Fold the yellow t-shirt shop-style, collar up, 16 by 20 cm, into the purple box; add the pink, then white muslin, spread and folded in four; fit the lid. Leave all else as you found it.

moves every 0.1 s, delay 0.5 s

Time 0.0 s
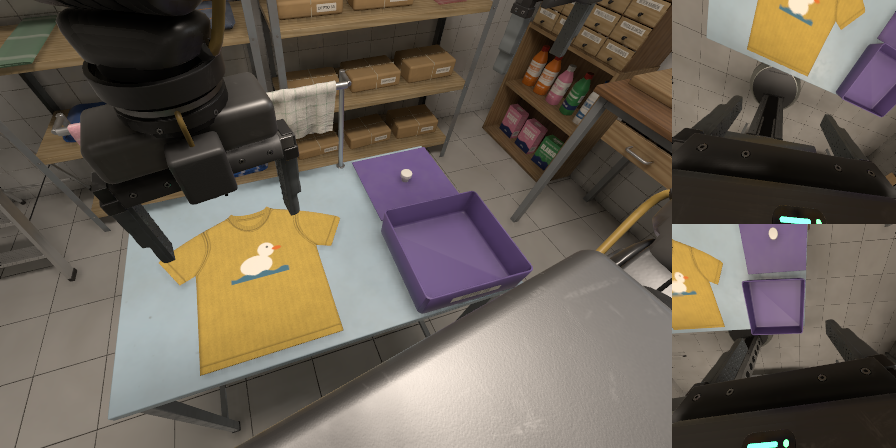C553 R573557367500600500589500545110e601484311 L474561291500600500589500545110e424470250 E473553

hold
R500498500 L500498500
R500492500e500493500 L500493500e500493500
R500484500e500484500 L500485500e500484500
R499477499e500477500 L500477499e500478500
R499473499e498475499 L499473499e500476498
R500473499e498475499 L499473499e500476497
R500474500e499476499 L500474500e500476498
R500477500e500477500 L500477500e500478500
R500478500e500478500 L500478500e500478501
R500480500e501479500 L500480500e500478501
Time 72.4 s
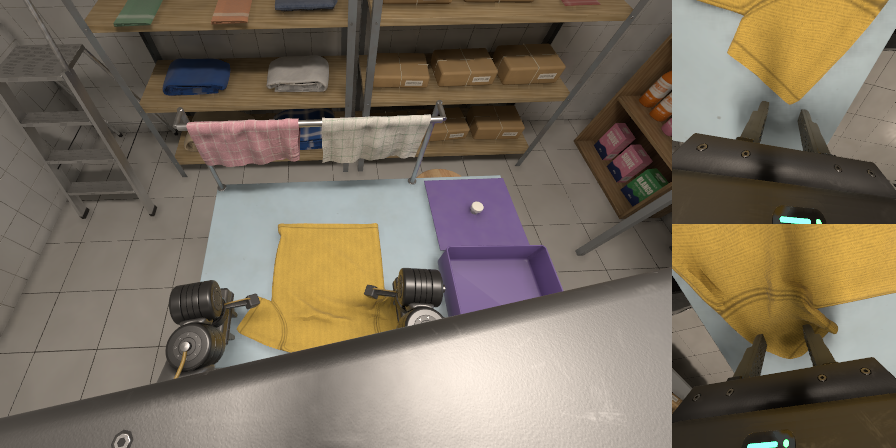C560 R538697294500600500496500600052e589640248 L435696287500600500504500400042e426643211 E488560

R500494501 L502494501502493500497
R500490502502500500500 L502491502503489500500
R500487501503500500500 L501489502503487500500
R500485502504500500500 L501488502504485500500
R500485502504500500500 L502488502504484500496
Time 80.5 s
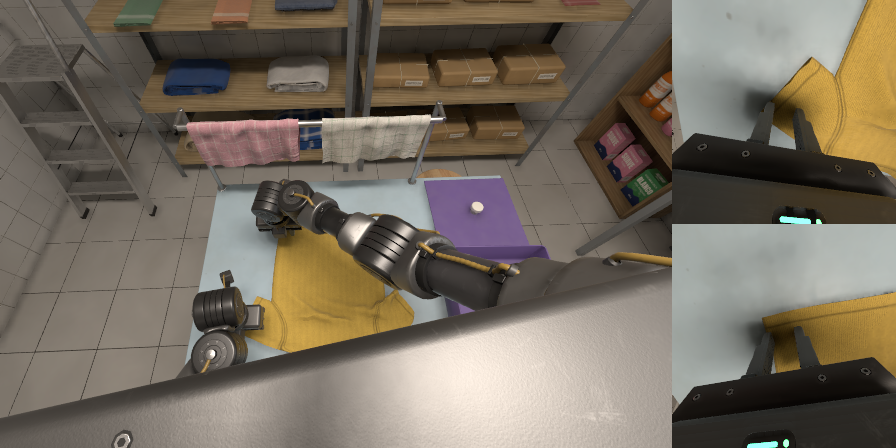C560 R462697354500599517600500504029e521617302 L445697288500600507600500504027e421643214 E488560

hold
hold
hold
hold
R501503500500500500490 L500502500500500500490
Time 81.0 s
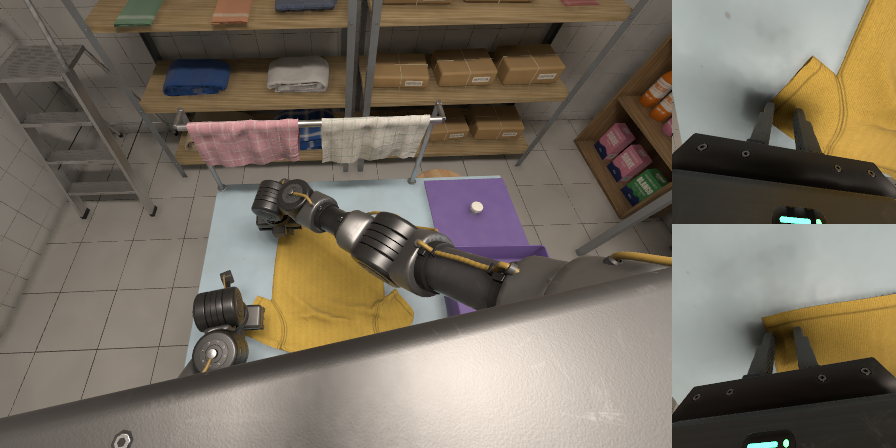C560 R462697354500599517600500504027e521617303 L445697288499600507600500504027e421643214 E488560

R501503500500500500490
hold
R500502499 L499502500
R500503499500500500491 L499502500499500500491
R500503499500500500492
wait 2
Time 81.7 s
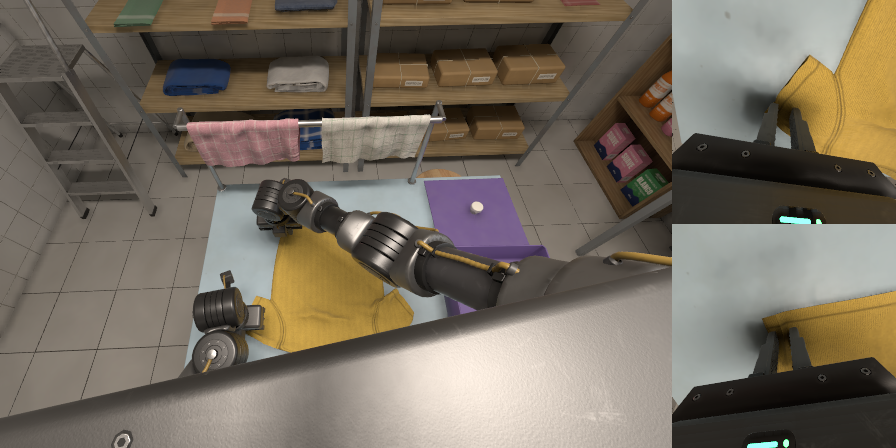C560 R463697355500598517600500504017e521617303 L445697288500600507600500504018e421643214 E488560

R500502499499500500495 L500502500500500500495
hold
hold
hold
R501503500
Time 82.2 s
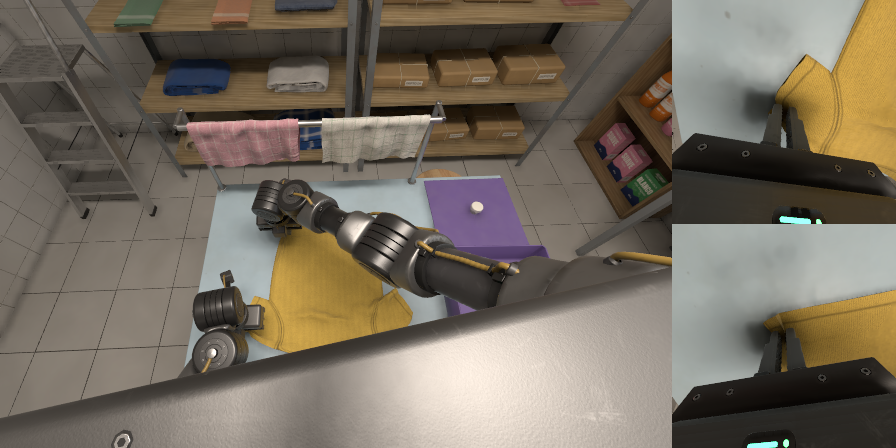C560 R462697354500598518600500504009e521617303 L445697288500600507600500504008e421643215 E488560

hold
hold
hold
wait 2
R500502499
hold
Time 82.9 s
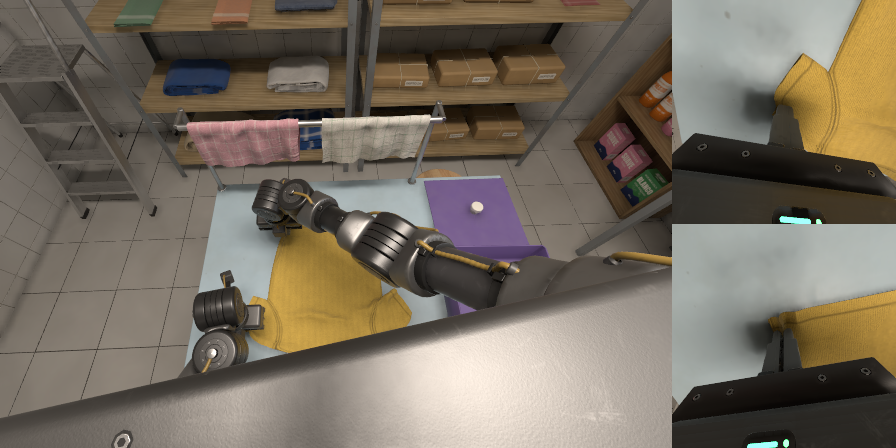C560 R462697354500599517600500504002e521617303 L445697288500600507600500504000e421643214 E488560

R501503500
hold
L499501500
L499502500
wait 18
L500503500
hold
L500502500
hold
hold
hold
hold
hold
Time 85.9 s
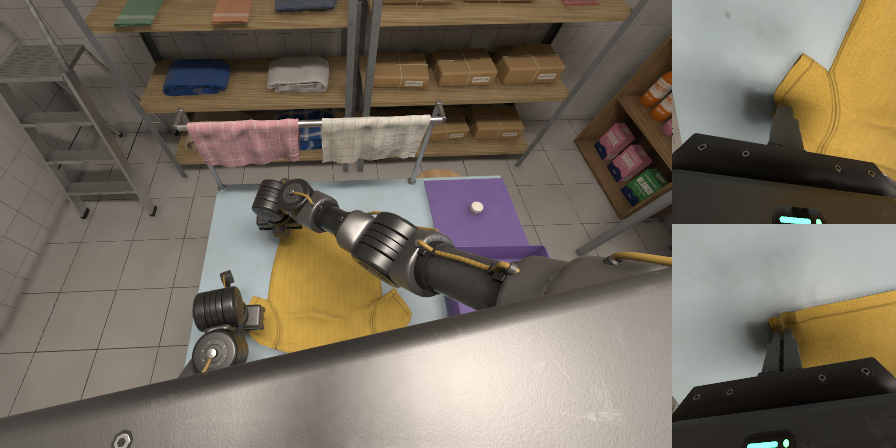C560 R462697355500599517600500504002e521617303 L445697288500600507600500504000e421643215 E488560

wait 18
L500496500
L500491500
L501487501
L501488501
L501492501
L500497500
hold
hold
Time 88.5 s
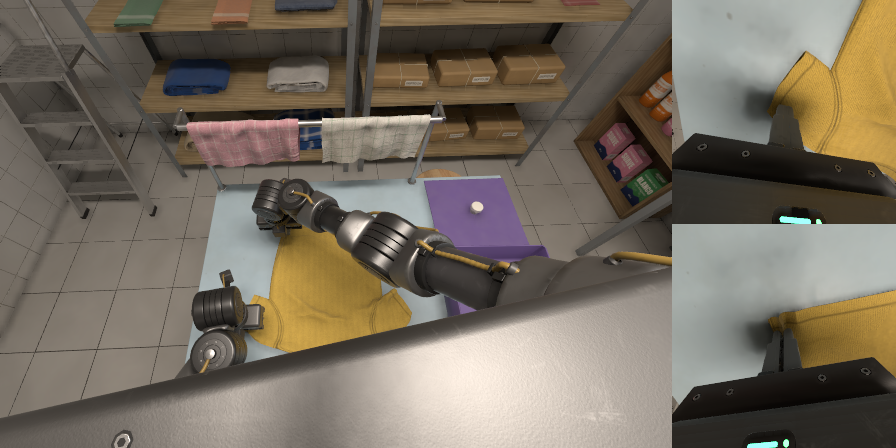C560 R462697354500599517600500504002e521617303 L445695288500600507600500504000e418643216 E488560

L500500501500500500540
hold
hold
hold
hold
hold
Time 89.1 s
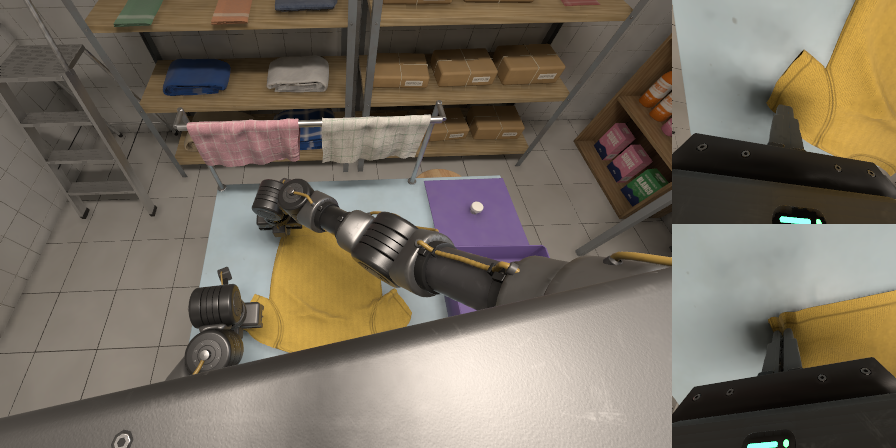C560 R463697355500599517600500504002e521617303 L445692288500600507600500504000e416642217 E488560

hold
hold
hold
hold
L501503501
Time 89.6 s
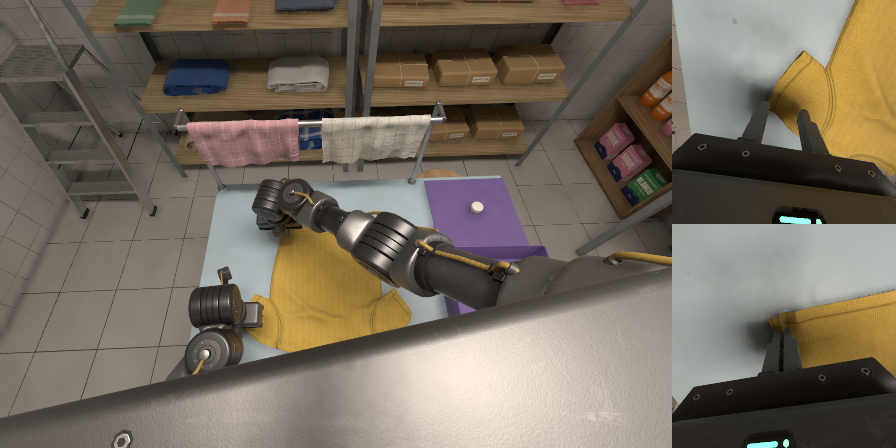C560 R463697355500599517600500504002e521617303 L445692288500600507600500504040e416642217 E488560

L502508502499500500500
L502512503498500500500
L502514504497500500500
L502511503
L501507502
L500504501
hold
L500503500
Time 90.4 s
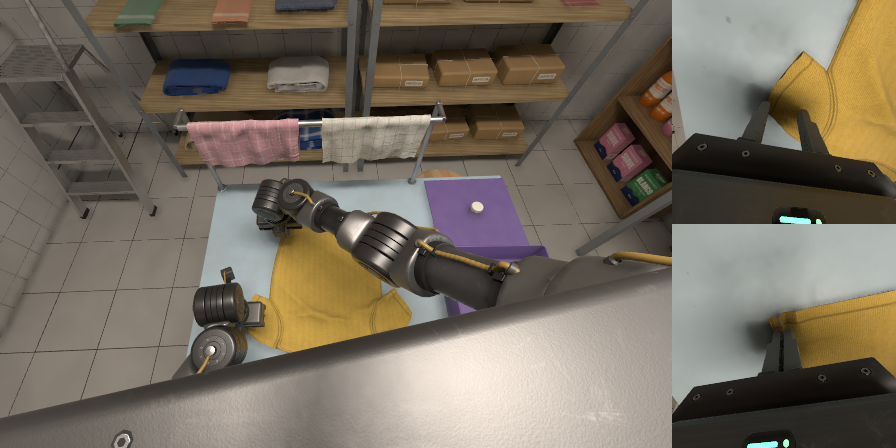C560 R463697355500599517600500504002e521617303 L446696289500600504600500504040e421643217 E488560

L500502500
hold
hold
hold
hold
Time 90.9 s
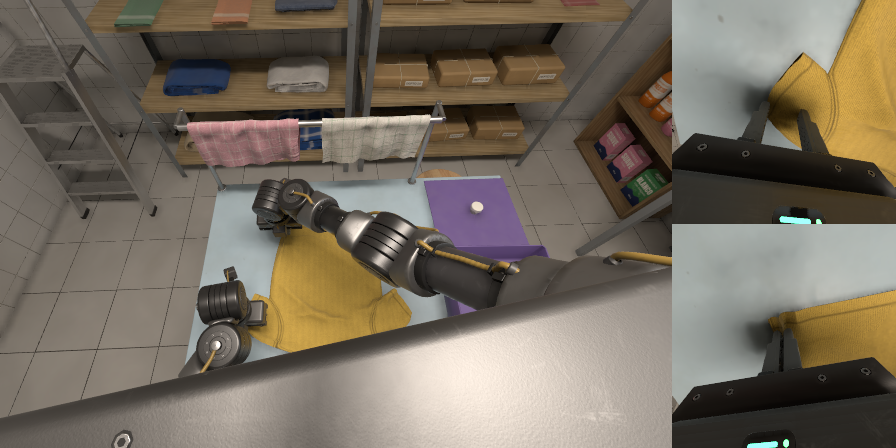C560 R462697355500599517600500504002e521617303 L446697290500600504600500504040e422643218 E488560

L500502500500501500490
L500502500500501500490
L500502500499500500490
hold
L499502501500500501493
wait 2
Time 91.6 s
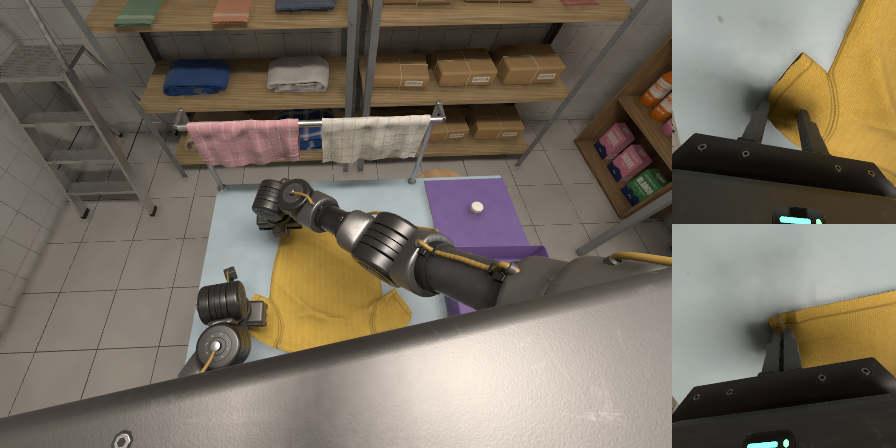C560 R463697355500599517600500504002e521617303 L446697289500600504600500504030e422643217 E488560

L500502500
L500502500500500500492
hold
hold
hold
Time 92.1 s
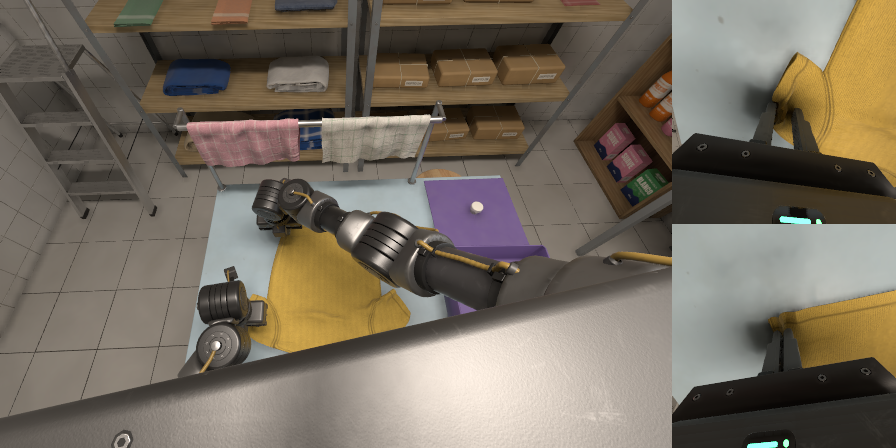C560 R462697355500599517600500504002e521617303 L446697290499600504600501504023e421643218 E488560

L500502500500500500492
hold
L500502500500500500503
hold
L500502500499500500495
hold
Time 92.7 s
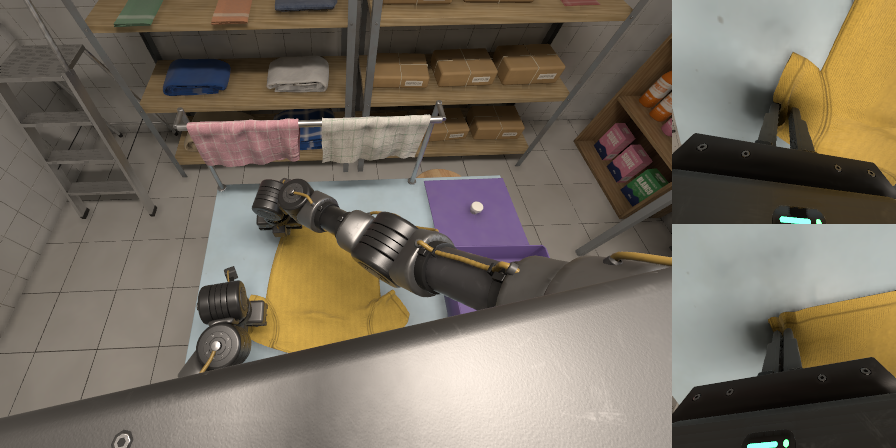C560 R462697355500599517600500504002e521617303 L446697290499600504600500504009e422643218 E488560

hold
hold
hold
hold
hold
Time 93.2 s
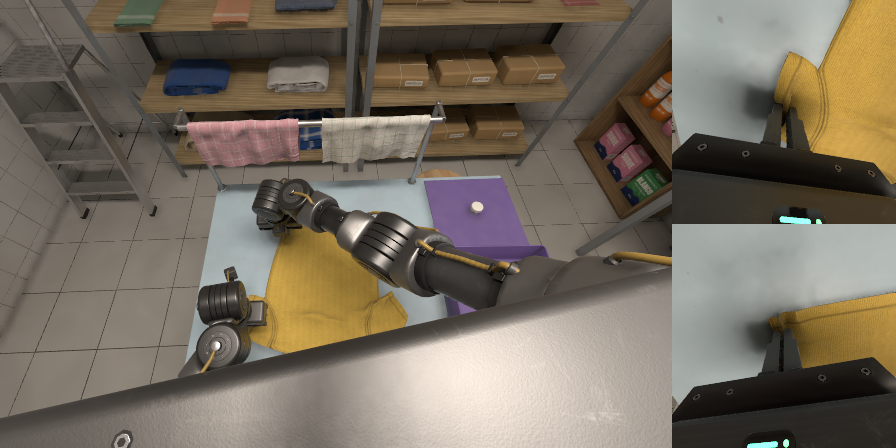C560 R463697355500599517600500504002e521617303 L446697290500600503600500504008e422643218 E488560

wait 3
R501501499 L500498500501500500500
R501500499 L501493500503500500500
R501497499501501500500 L502487500504500500500
R502494499 L504482500505500500500
R503493499 L507479500506500500500
R503493500 L509479499506500500500
R503493499 L510481500506500500500
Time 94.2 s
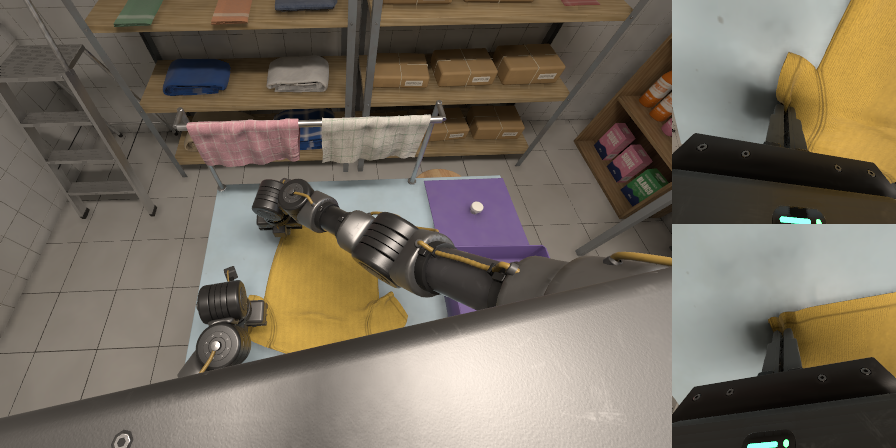C560 R463697354500599517600500504002e521617302 L447696289500600505600500504004e421643217 E488560

R504493499 L512483500505500500500
R505494500 L514484500505500500500
R506494501 L516485500504500500500
R506495500 L518488500503500500500
R507496500 L520489500503500500500
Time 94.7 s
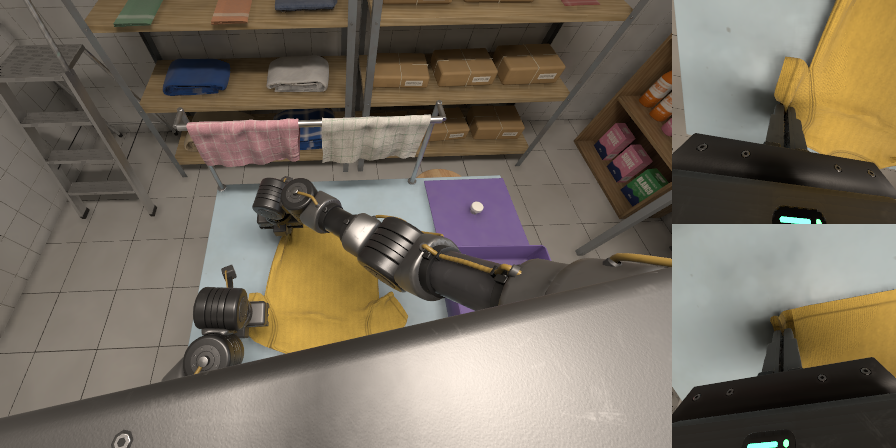C560 R464693354500598518600500503002e524620301 L450686289499599515600500504004e409641220 E488560

R507496500 L520491499503500499500
R507496500 L520493499503500499500
R507497500 L521494500
R507497500 L522495500502500500500
R508498500 L522497500
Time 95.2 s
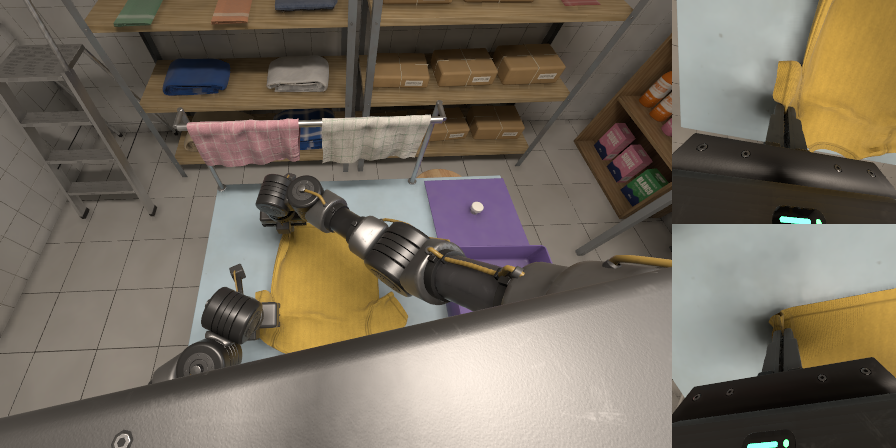C560 R467690354500598518600500503002e528622300 L458679289498598522600501504004e401638231 E488560

R508499500 L522498500
R507500500 L522500500
R507500500 L522503500
R507501499 L521505500499501500500
R507502500 L520507500498501500500
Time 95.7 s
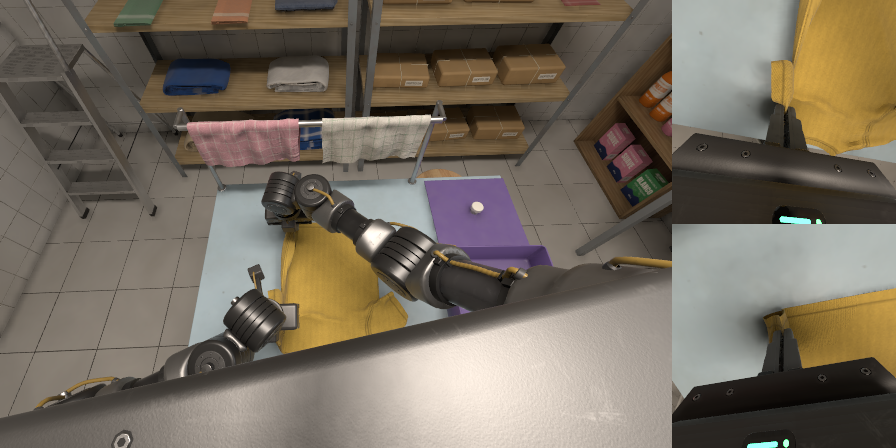C560 R470689354500598518600500503002e531624299 L468677289499596526600500504004e402637241 E488560

R507503500 L519509500498500499500
R506503500 L518511500498499499500
R505503500 L517513500497500500500
R505504500 L515515499496500500500
R505505500 L512517499495500500500
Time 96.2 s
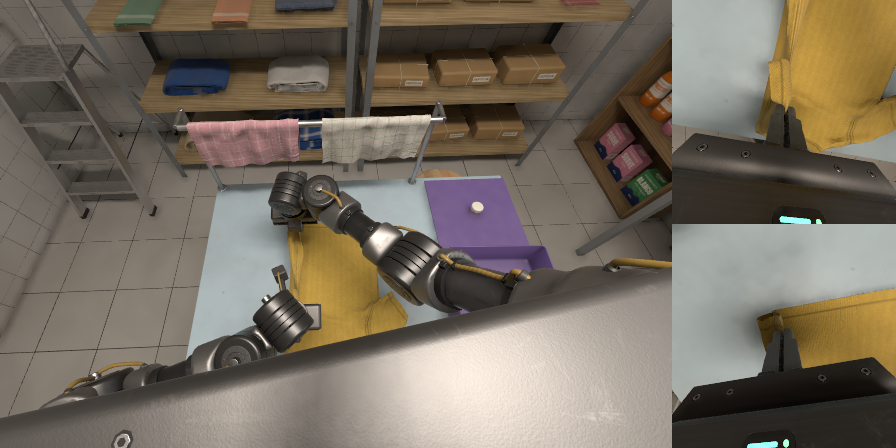C560 R474689354500598518600500503002e533626298 L479678289499597525600500504004e411639245 E488560

R504506500 L510519500495500500500
R502507500 L508520501495500500500
R502507500 L507520500495500499500
R502505500 L504515500496500499500
R501503500 L502510499497500500500
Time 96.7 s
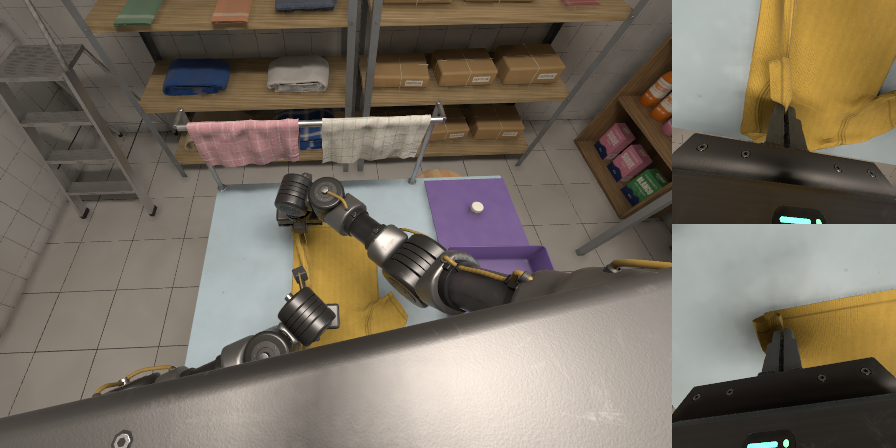C560 R477691354500598518600500503002e536627297 L487685289499598519600500504004e422641241 E488560

R500502500 L501505500
hold
hold
hold
R502500500
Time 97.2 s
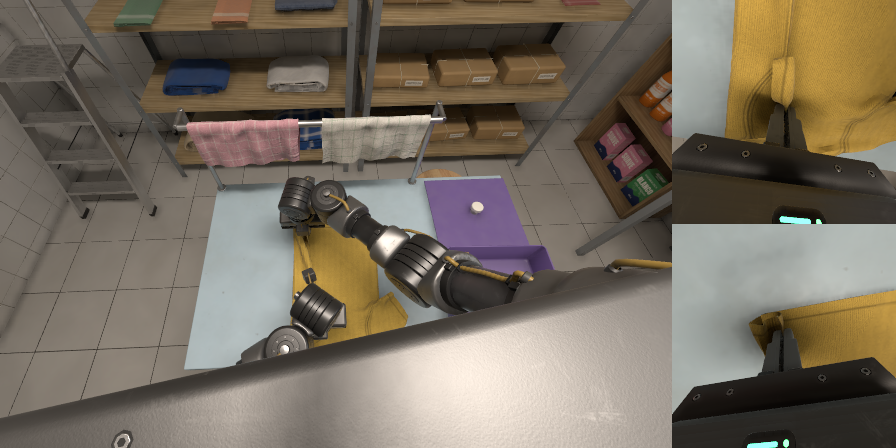C560 R478694354500598518600500503002e536627297 L490694289500599511600500504004e431643235 E488560

R504500500
R507500500
R509500500
R510501500
R509501500
R508501500
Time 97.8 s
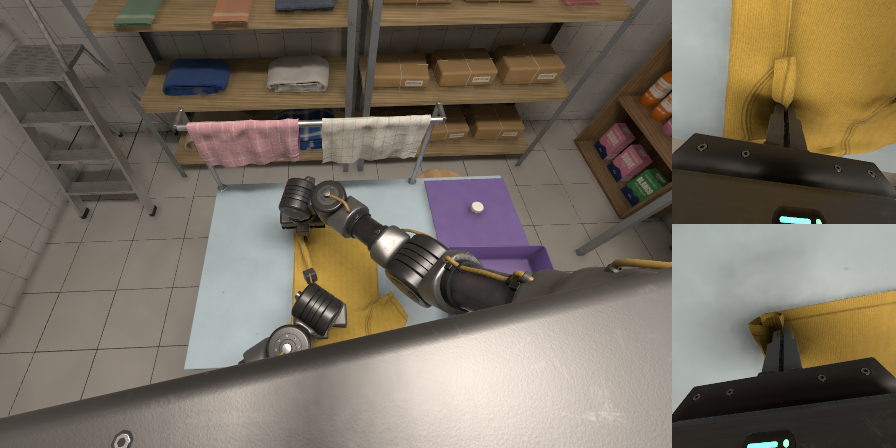C560 R478694354500598518600500503002e537627297 L490694289500599510600500504004e431643235 E488560

R506500500
hold
hold
hold
R502500500500500500506 L502500500500500500510
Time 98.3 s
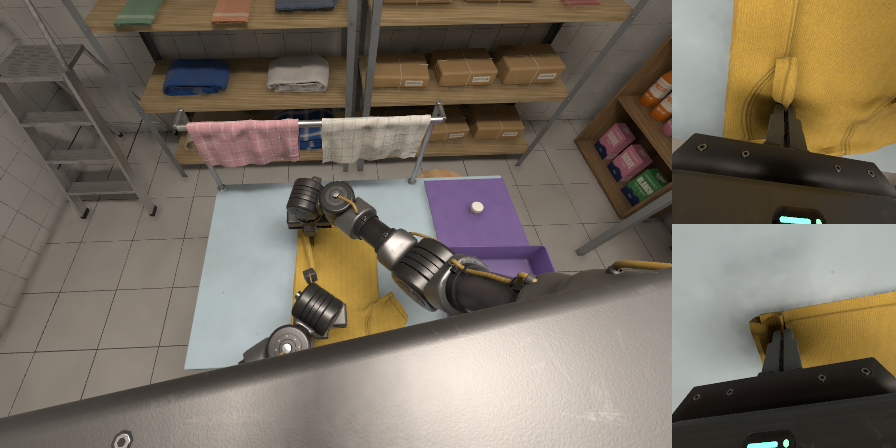C560 R483695354500598518600500503002e540629296 L490694289500599510600500504004e431643235 E488560

R504500500500500500513 L504500500500500500511
R506500500 L505500501
R505500500500500500507 L505500501500500500508
R505500500 L505500500
R505500500500500500507 L505500500500500500507
R505500500 L505500500
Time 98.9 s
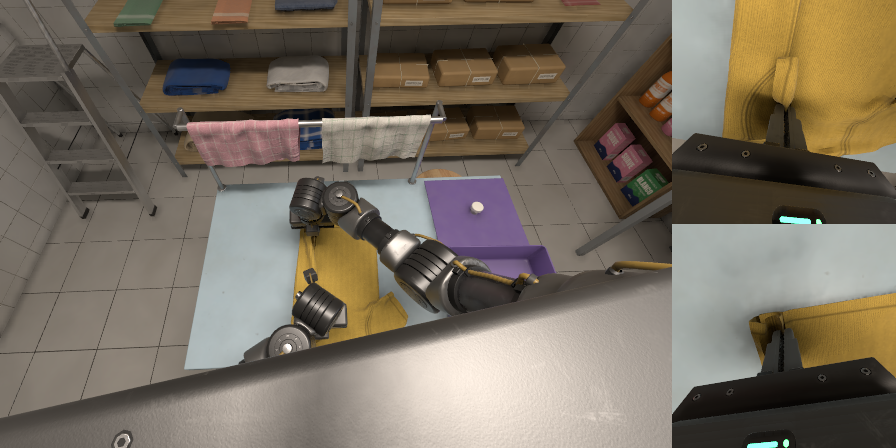C560 R484694354500598518600500503016e541630295 L491694289500599510600500504015e432643236 E488560

R506500500500500500503 L506500500
R509500501 L510499500
R514499501500500500504 L515498501500500500507
R521494500 L517495502501500500500
R526489499501500500500 L515490502503500500500
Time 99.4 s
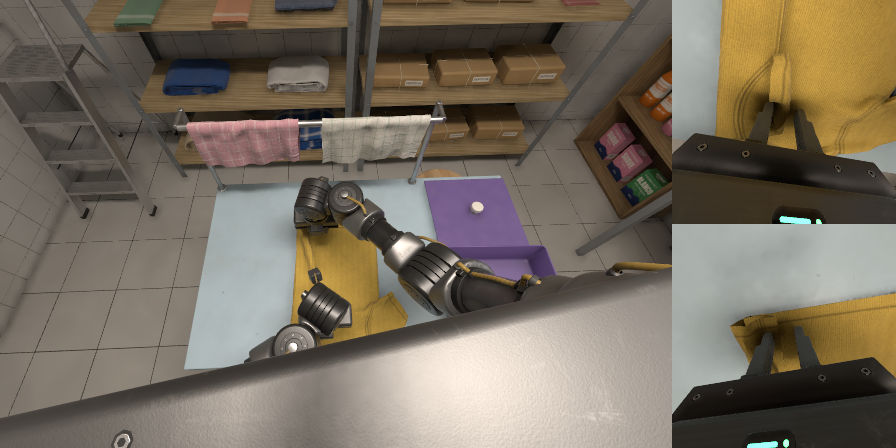C560 R487694354500598518600500503030e543631294 L494694289499599510600500504030e434643237 E488560

R525481497503500500500 L510481504507500500500
R521475495505500500503 L504474506510500500503
R521475492506500500500 L498476507510500500500
R525481490505500500500 L495481507508500500500
R529487488504500500500 L491487507506500500500
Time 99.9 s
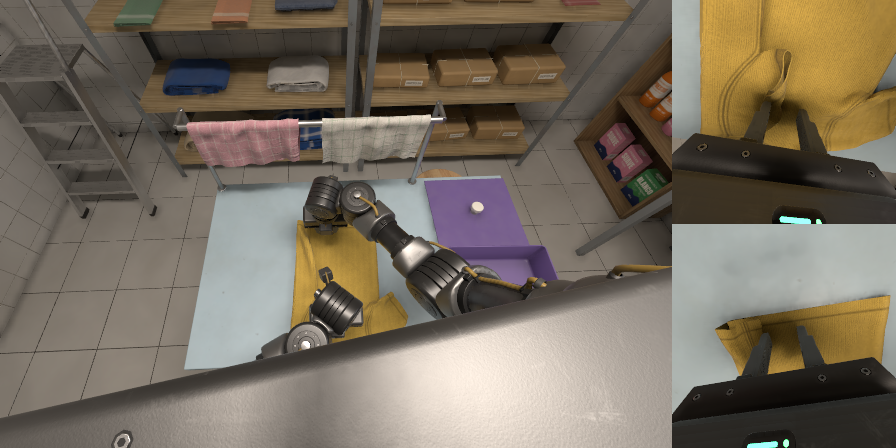C560 R495692354499598518600500503037e548634291 L500692290499599512600500504037e437642241 E488560

R532491488504500500500 L485490507505500501500
R533494487504500500500 L478493508504500501500
R532495487503500500500e513507475 L472494508503500500500
R531496487503500499500e510506475 L468495507502500500500
R530496487503500499500e509505474 L466496507502500500500
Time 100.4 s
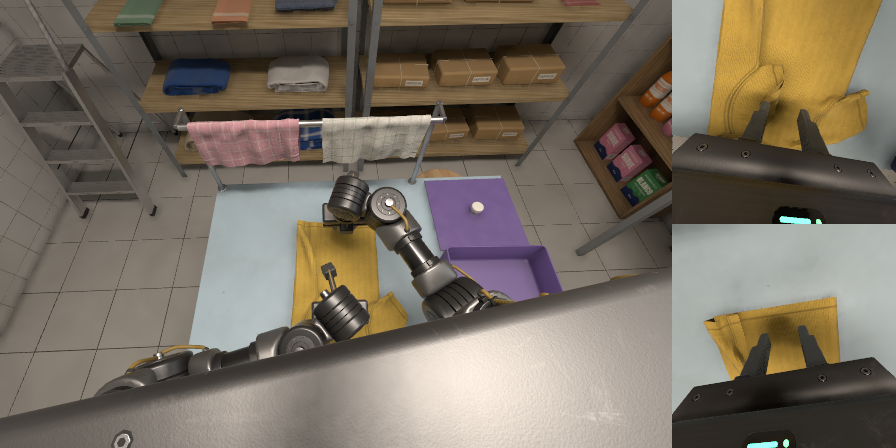C560 R508682350499596526600500504040e555639279 L499682293499596527600500504040e429639253 E488560

R530497487e508505473 L464497507502500500500
R529498487501500500500e505503474 L465498507502500500500e471496489
R528499487501500500500e503502475 L465499506
R526499488e501502477 L465499506
R524499489501500500500e497501478 L464499506
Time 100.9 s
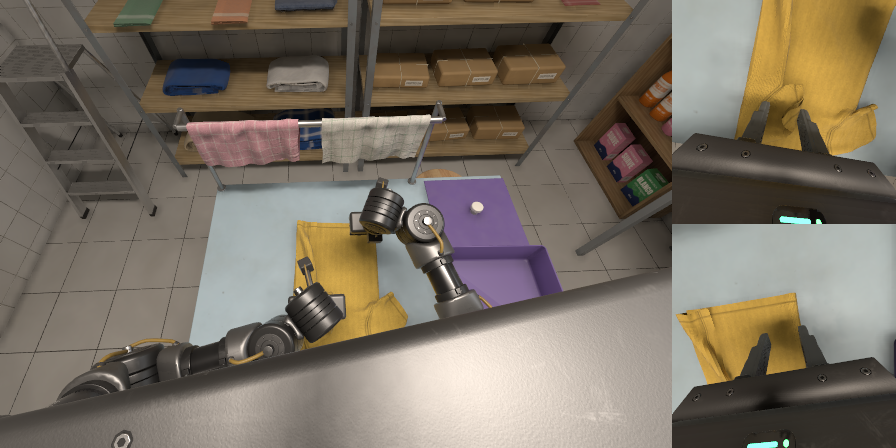C560 R524679344499595532600500504040e562643265 L486679297499595532600500504040e415637253 E488560

R524499489e494501479 L465500505501500500500
R520499491e494501484 L473500504
R514500493e496500489 L482500503
Re499500495 L491500502
hold
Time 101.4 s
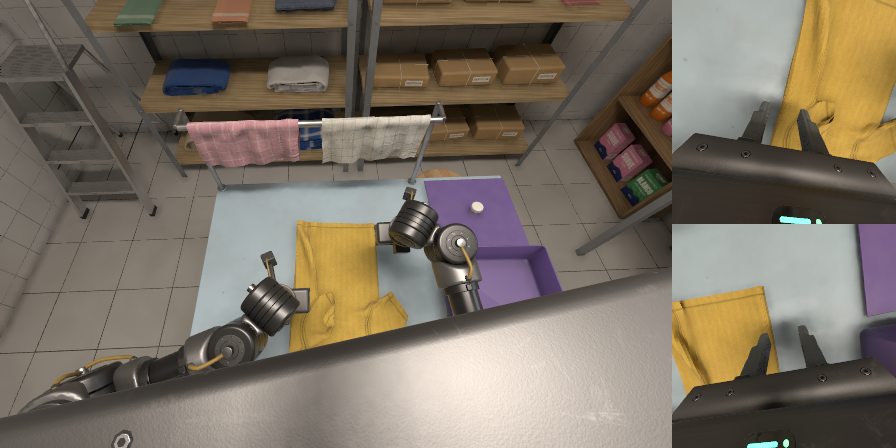C560 R537678337498594534600500504040e562644253 L468678300499594533600500504040e404637244 E488560

hold
R500500500
hold
R498499496500500500497 L498500503
R494500490 L495500508
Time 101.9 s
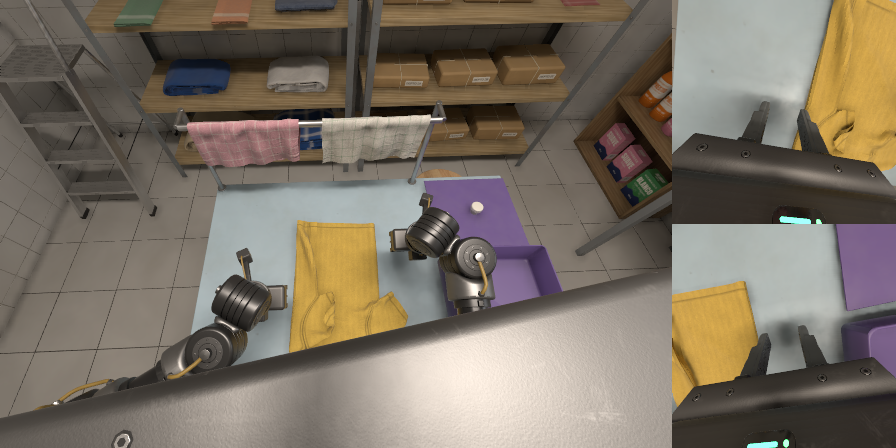C560 R543678335499594534600500504040e560644247 L459678302499594534600500504040e401637236 E488560

R487500482 L493500516
R482501474500500500494e513500487 L490499523
R478502470499500500491e513499487 L489499527499500501497
R476502469498500500500 L489500528
R474503470497500500495 L490500528
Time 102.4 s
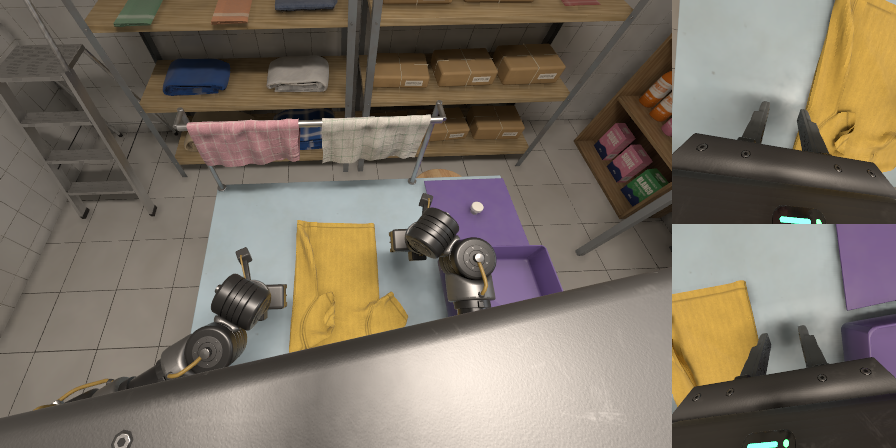C560 R542678333499594534600500504039e560644246 L458678303499594534600500504040e402638235 E488560

R473503472 L491500527499500500500
R471504472497500500495 L492499527
R470504473497500500500 L494500527499500500500
R468505475496500500495 L496500526499500500500
R468505478496500500500 L497500525
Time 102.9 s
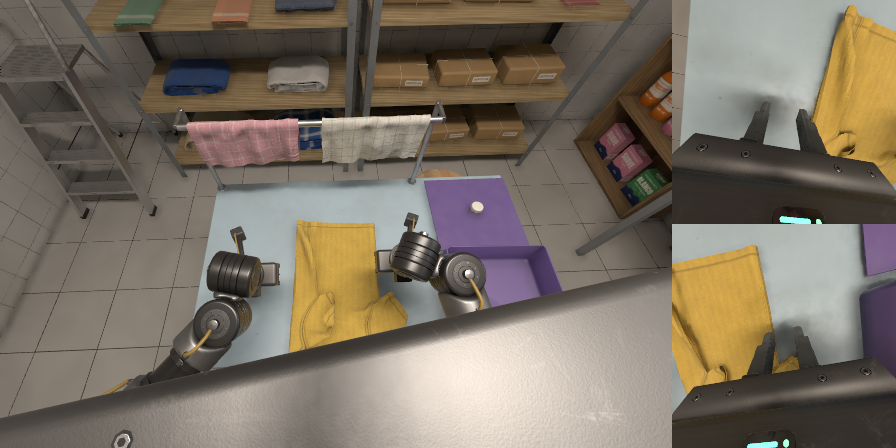C560 R531679319499595532600500504023e567644241 L453678316499594533600500504037e415642235 E488560

R466505480496500501497 L499500523499499500500
R464505481496500500500e478501504 L501500521499498500500
R464506482495500500500 L503501519
R464506484495500500500 L503502518499498500500
R464508484494500500500 L504503518498498499500
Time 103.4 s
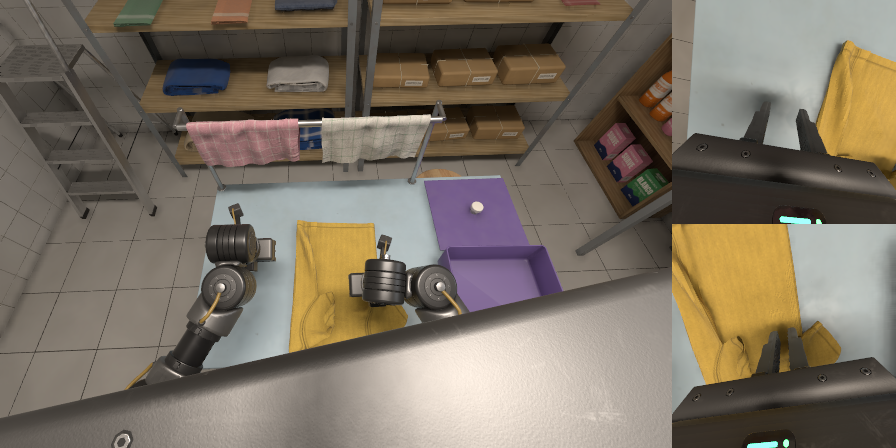C560 R516681306500596528600499503013e566644242 L451678329499595531600500504037e427642242 E488560

R465510485494500500500 L505503519498497499500
R473509489495500500503 L506502515499497499500
R485505494497500501503
R496501498499500501494 L501500502e499500498
Le496501496
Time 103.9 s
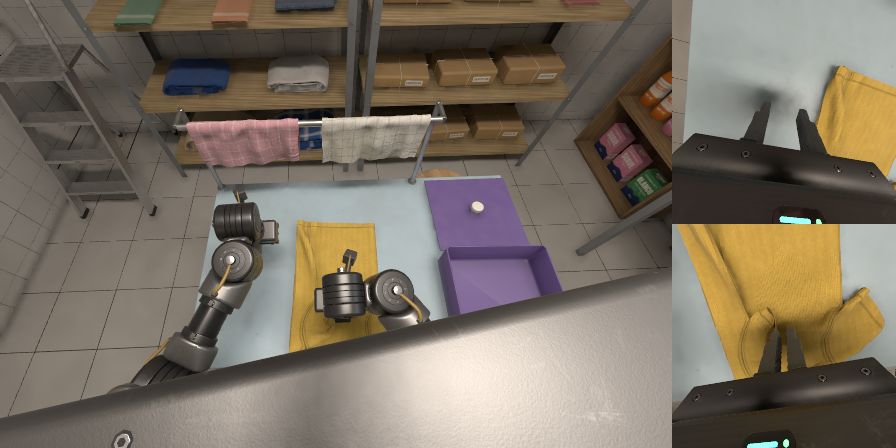C560 R498684297500598520600499503009e555644246 L452679339499596528600499507037e433640252 E488560

hold
R499502500499500500495 L501501501
R492512497496500500500 L505503509499497499500
R486522494494500500500 L510505517497494498500
R488523495494499500500 L511505517497494498500
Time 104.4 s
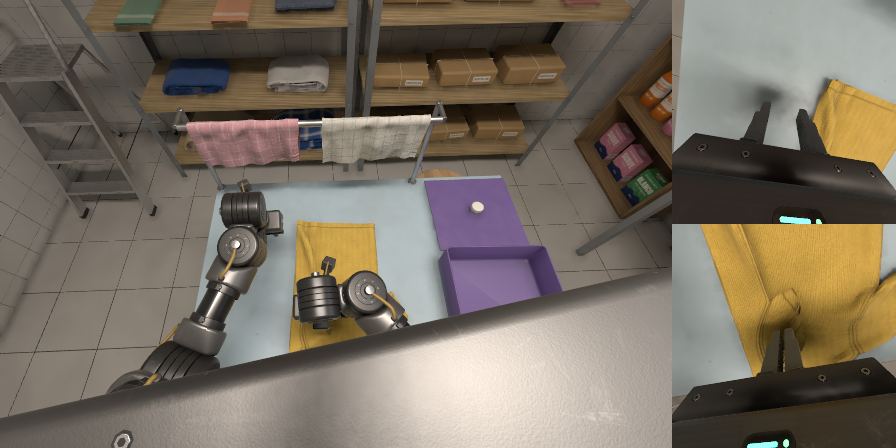C560 R491686294499599515600500503003e551644248 L453680343498596527600499509037e435639255 E488560

R496518498496500500500 L509504511498496498500
R506510499498500500500 L506502505500497499500
R513503499 L507500502500498500500e499498503
R516500499 L507500501500498500500
R518500500 L506500501
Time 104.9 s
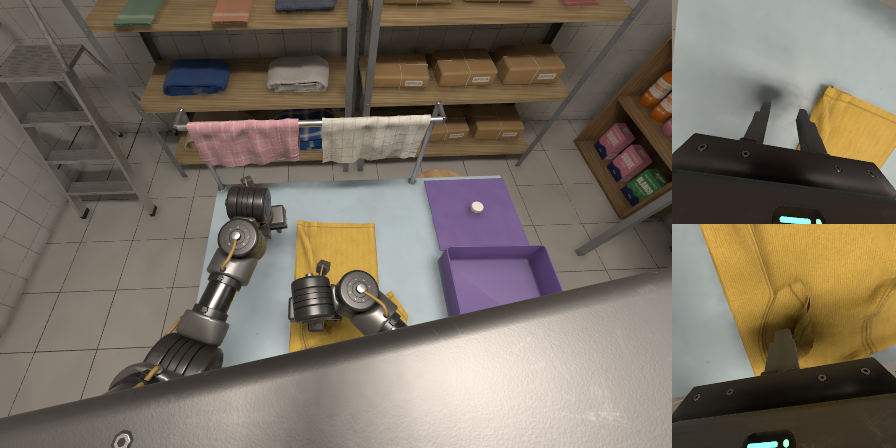C560 R487693292500600509600500504000e549643251 L457681348499597524599497515037e438636260 E488560

R518500501 L507501502500499499500
R518500501 L507501503
R517501500e505500489 L508501502499499500500
R517500500 L507500502499498500500
R517500500 L507501502
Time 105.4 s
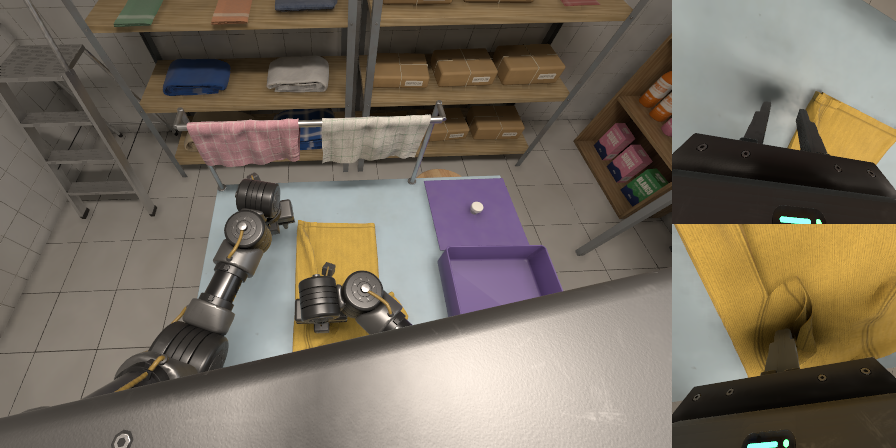C560 R492696292500600507600500504000e553644249 L460682350499597524598497519037e439635263 E488560

R517500500 L507501502500499499500
R517501500 L508500502500499499500
R518500500 L507500502
R518500500 L507501502500498500500
R517499501500499500513 L507501502500498500500
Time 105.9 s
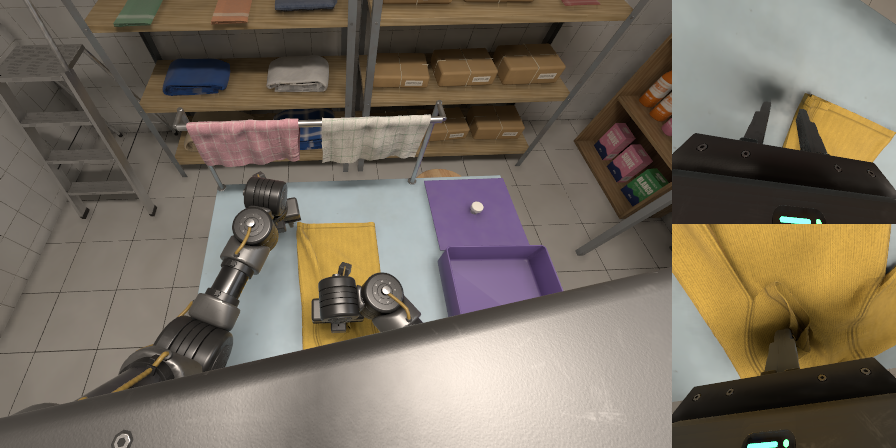C560 R501696292500600507600500504000e556644243 L463683351499597523598496522037e441634265 E488560

R509493503502494500500 L511501502499497501500
R502487504504490500500 L514502502499496501500
R499489504503492500500 L511501501e500496506
Le496499503
R499499501500499500514 L500500500
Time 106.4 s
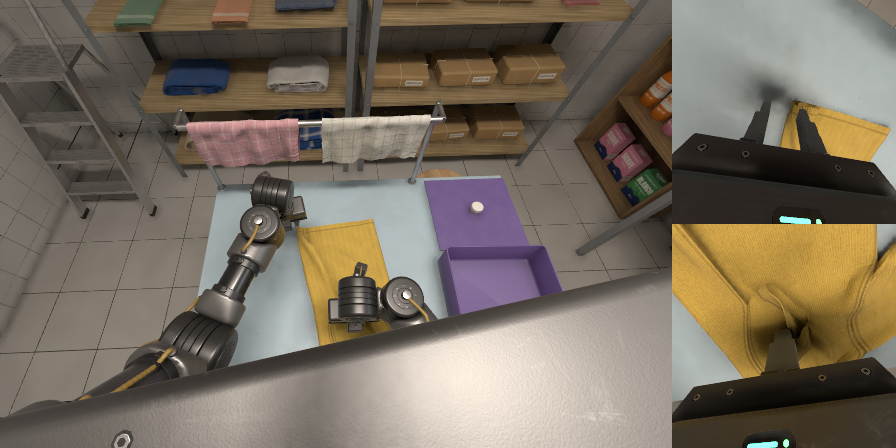C560 R510696293499600507600500504000e560643238 L467683352499597523597496524037e443633266 E488560

R498493502502495500500 L506501500499499500500
R498487504504490501500 L513501501499497501500
R499489504503492501500 L512501501e502495508
R500495502501496500500 L506500501500498501500e497497506
R500498501500499500513 Le496499504
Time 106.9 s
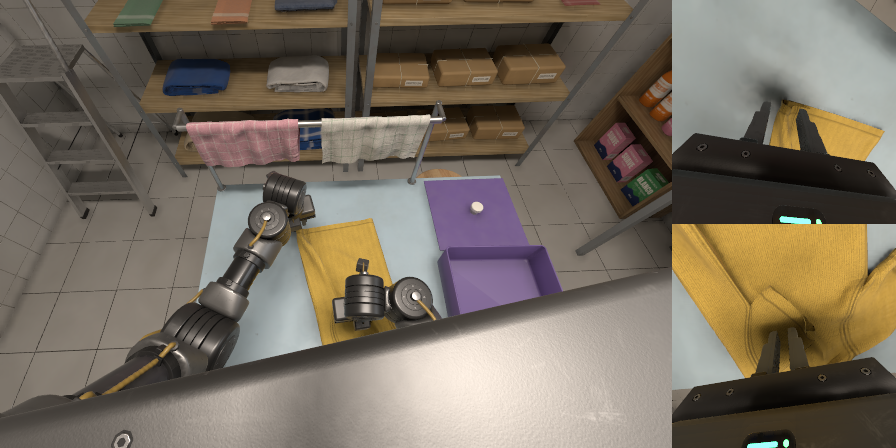C560 R511692294498599510599500514026e559643236 L471684353497598522596497528037e443632269 E488560

R498494502502495500500 L504501500499499500500
R497487504503491500500 L511502501499497501500
R498488504503491500500 L513501501
R500494502
hold
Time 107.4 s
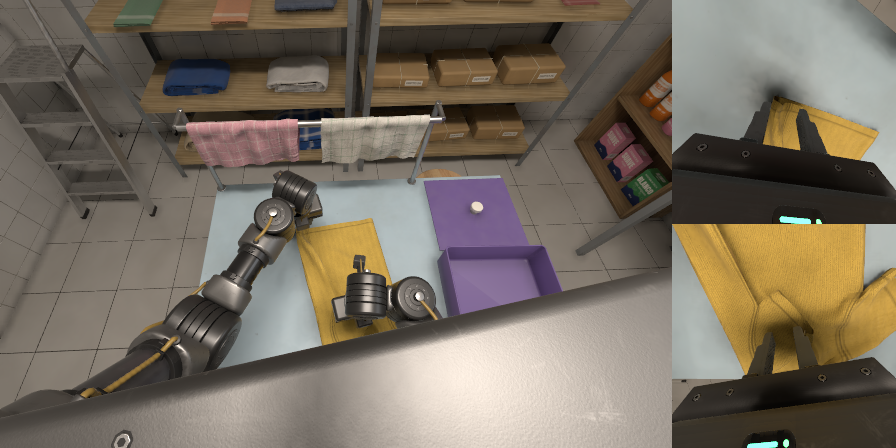C560 R510688295496599513597500524040e556643234 L475684353494598521595499531037e444630272 E488560

hold
L499500500
hold
hold
Le496497505
